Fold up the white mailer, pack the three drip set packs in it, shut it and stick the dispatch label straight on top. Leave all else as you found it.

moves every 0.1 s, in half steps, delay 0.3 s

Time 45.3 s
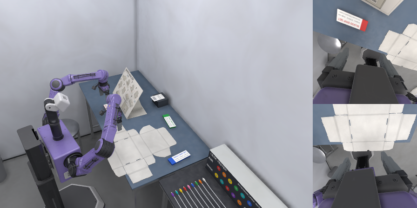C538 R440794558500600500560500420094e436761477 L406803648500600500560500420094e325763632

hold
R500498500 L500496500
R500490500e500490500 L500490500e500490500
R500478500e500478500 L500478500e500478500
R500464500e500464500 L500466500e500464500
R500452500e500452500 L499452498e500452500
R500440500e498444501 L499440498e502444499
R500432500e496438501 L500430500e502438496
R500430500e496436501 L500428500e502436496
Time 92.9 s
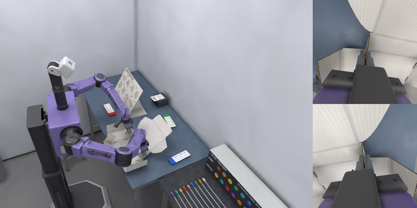C538 R489848541519598508544499410007e463761463 L459845594519598510545500410007e400760648

R462524482502500499500 L461534480507500487500
R459530481492500516500e498510497 L462540482502500499500
R461538480487500528500 L462550484498500507500
R464540480483500534507 L466554486
R466542483482500538500 L470554488496500511500
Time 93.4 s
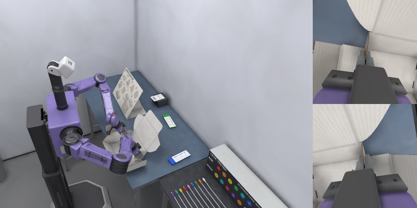C538 R484847538542588521545500411007e460762452 L453846590545587522544500410007e400761648

R474540487482500538500 L478554492
R483534491483500537500 L488548497496498511500
R487530493483500534500 L493544501
R488524494485500532500 L496536501497500510500
R491516495489500524500
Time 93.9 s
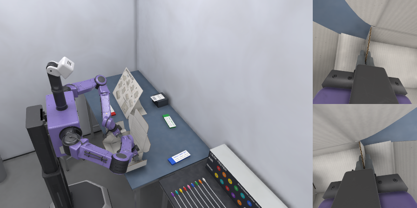C538 R476853535526596512545499411008e460762453 L446852587543588521544499410007e401764647

L497520502498500507500
hold
hold
hold
hold
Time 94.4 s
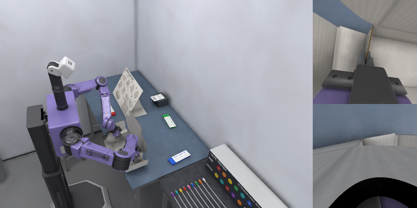C538 R475855534511599505545500411007e462762457 L446854587541589520544500410006e402766646

R500508500497500502504
L500518503499500506524
hold
hold
hold
R502508499 L498500501500500503500
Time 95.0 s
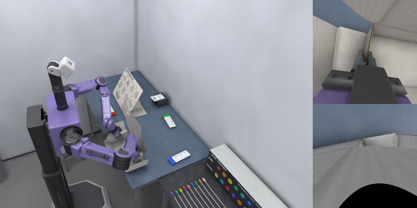C538 R474855534510599505545500411007e462762457 L445856586540589520544500410029e402766646

L488466494496498508500e493480511
L476426486492498516505e488456517
Re501506504 L464392477491500520500e483436521
L457382475490508523506e481428518
L460406476497528522500e482440517
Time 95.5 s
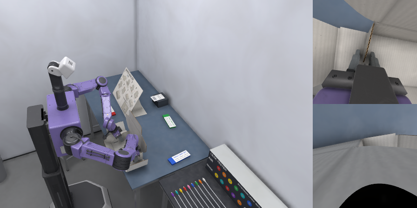C538 R474855534510599504545500411007e462762458 L445854586538591519544500410032e402766646

L468434482505552522506e483462514
R502508499 L474460487511570520500
L478474489514582517506
L478478489514584517500e489488509
L477480487514586517506e491492507
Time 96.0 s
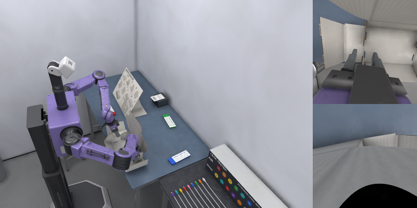C538 R474855534510599504545500411007e462762458 L437837582527595512531503405047e398755650

L476482489514586517500e491498507
L474484490514586517506
L474484490515586516500
L476482489514586514506e497496502
L477484490514586514500
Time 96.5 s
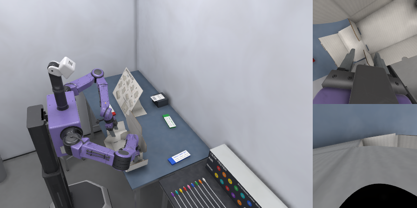C538 R474855534510599504545500411007e462762457 L433833580522597507477513403065e396753652

L477486490514586517505
L477494493512582516500
L478504492511574514500e506508495
L482528494509552511500e509526495
L492548496505530506496
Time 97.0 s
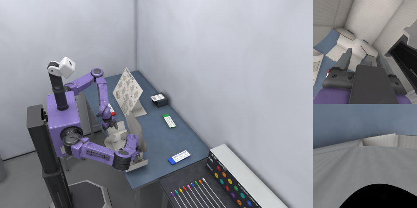C538 R474855534510599504545500411007e462762457 L428829578516599506429516432076e395752652

L511546507
L530530515
L544512523
L551504526
L554506529500500500500
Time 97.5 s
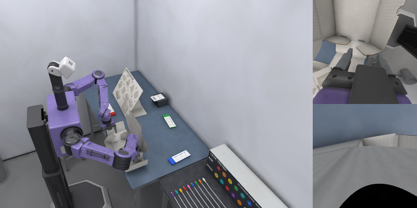C538 R474855534510599504545500411007e462762457 L426835578512599507412514455072e397755651

L556512529e497514502
L552518527498500501500
L544522523498500504500
L532524518496500508500
L523524513493500513500
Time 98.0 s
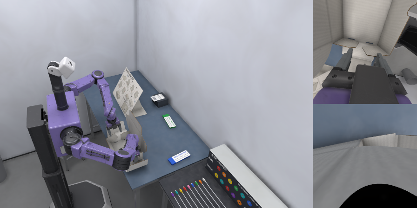C538 R474855534510599504545500411007e462762458 L435835582512599506412513455072e396756652

L516524508491500515500
L512524506491498517500
L507522502
L504520502496498508494
hold
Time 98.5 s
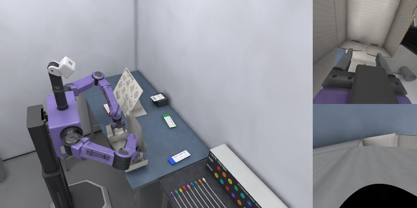C538 R474855534510599504545500411007e462762458 L441838585504600502411505455071e396759652

L500514500500500500497
hold
hold
hold
R501500502500500500500
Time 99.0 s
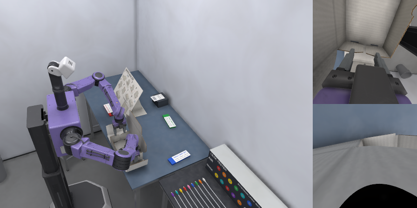C538 R474855534510599504545500411007e462762458 L442840585499600500411499455061e396760652

hold
hold
hold
R500500500
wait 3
R500500500500500500523
hold
hold
